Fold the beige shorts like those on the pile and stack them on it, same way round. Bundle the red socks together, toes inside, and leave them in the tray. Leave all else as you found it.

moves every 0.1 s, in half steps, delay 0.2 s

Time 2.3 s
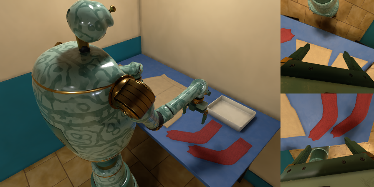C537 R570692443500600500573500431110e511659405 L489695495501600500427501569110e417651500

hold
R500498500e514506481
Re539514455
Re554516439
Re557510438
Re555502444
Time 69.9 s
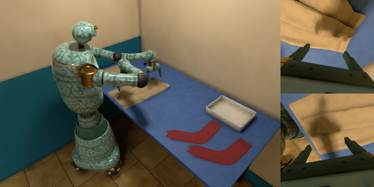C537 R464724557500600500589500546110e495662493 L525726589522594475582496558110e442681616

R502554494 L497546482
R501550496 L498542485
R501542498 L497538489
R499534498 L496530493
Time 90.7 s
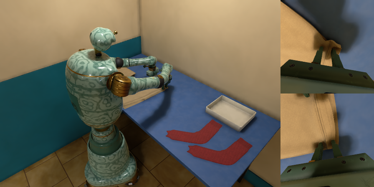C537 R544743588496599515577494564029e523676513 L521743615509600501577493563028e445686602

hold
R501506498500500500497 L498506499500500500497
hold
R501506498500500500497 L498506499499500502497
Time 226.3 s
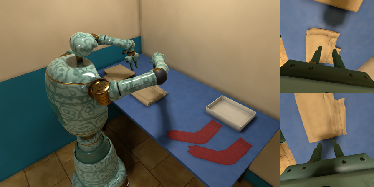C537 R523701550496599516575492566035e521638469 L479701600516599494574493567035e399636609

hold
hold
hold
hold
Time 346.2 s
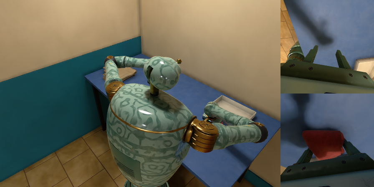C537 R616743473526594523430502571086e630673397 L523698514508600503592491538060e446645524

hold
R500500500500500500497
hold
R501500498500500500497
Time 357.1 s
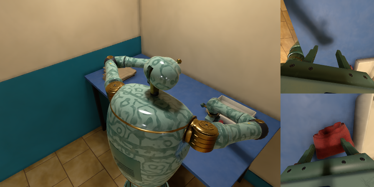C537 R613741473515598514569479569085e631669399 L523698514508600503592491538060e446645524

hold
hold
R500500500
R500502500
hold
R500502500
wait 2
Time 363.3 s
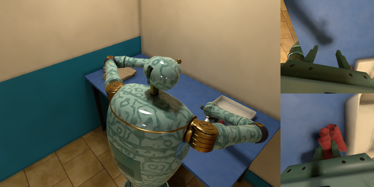C537 R617741476530591530564458564023e630672397 L523698514508600503592491538060e446645524

hold
R500502500500500500495
R498498499
R497490497
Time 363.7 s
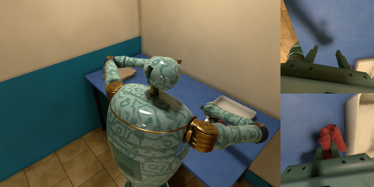C537 R617741476530590530564457564019e631672397 L523698514508600503592491538060e446645524

R495482494
R494476494498500499495
R494474494498502499504
R494474494500502500500
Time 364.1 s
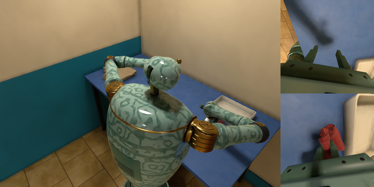C537 R616738475530591530564458564018e631671396 L523698514508600503592491538060e446645524

R494478494500500500504
R495482494500500500500
R497488497
hold
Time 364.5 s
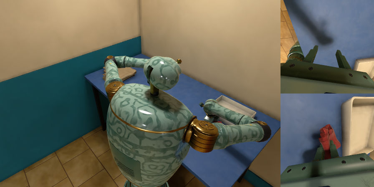C537 R615734474530591530564457564017e632669396 L523698514508600503592491538060e446645524

hold
R500498500
hold
R500486500
R500470500499500502500
R502458501
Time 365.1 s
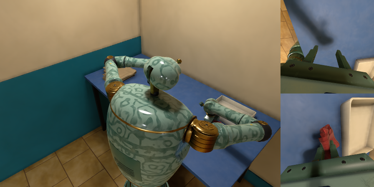C537 R615733474530591530564458564017e632668396 L523698514508600503592491538060e446645524

R502456501
R504454501
R506454502498500501500
R509458505
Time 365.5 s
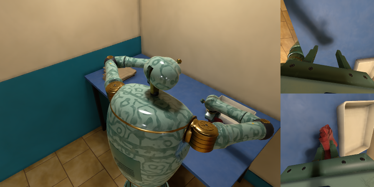C537 R615726474530591530564458564017e633664395 L523698514508600503592491538060e446645524

R510464507
R517468512
R530472520
R541476531
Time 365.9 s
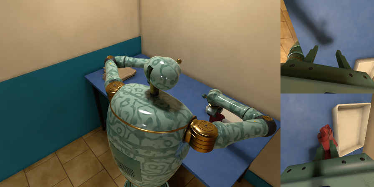C537 R617717475529591529565459565017e634660396 L523698514508600503592491538060e446645524

R550480541
R555482544
R555488544
R554492542
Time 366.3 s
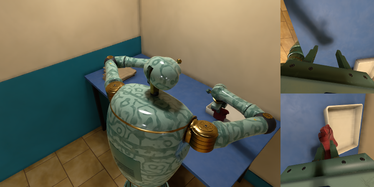C537 R626712483529592528565460565017e633657399 L523698514508600503592491538060e446645524

R550498541502500499500
R547504537
R546508535503500497500
R544512534
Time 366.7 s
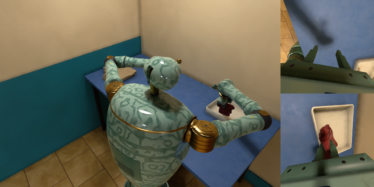C537 R637711491529591529565460565017e631658405 L523698514508600503592491538060e446644524

R543514532
R539516531502500499500
R535516530503500497500
R532518526
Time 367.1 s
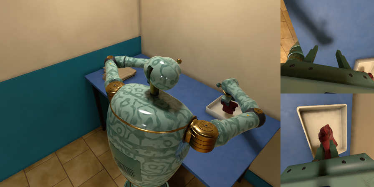C537 R647713498529591529564459564017e627661411 L523698514508600503592491538060e446644524

R530520524
R527520521502500499500
R523516520
R513510512
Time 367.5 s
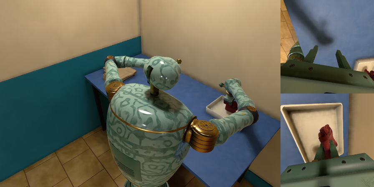C537 R653717503530591530564458564017e624662416 L523698514508600503592491538060e446644524

R505504504
hold
hold
hold
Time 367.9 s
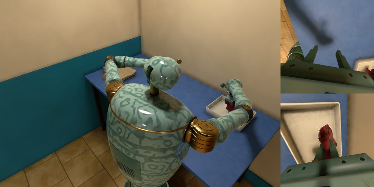C537 R656719506531590531564457564017e621664419 L523698514508600503592491538060e446645524

hold
hold
hold
hold
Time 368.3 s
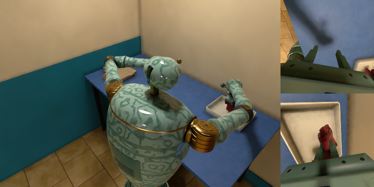C537 R656719506531590531564457564017e621664419 L523698514508600503592491538060e446645524

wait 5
R505498506502500499500
R511498512503500497500
R515500513504500495500
R514500515506500494500
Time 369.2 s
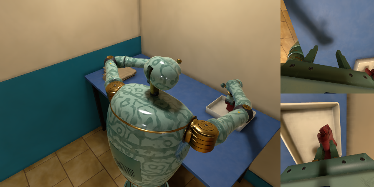C537 R657719507531590532564456563017e621664420 L523698514508600503592491538060e446645524

R515502513506500494500
R513502512506502494500
R511504512506500494500
R510506509506500494500
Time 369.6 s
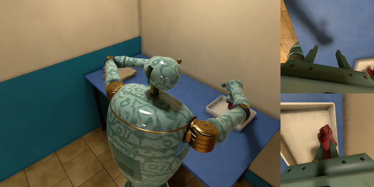C537 R660720510534587534562451562017e619664422 L523698514508600503592491538060e446645524

R507508504506500494500
R502510501506500495500
R497518497503500497500
R492524493
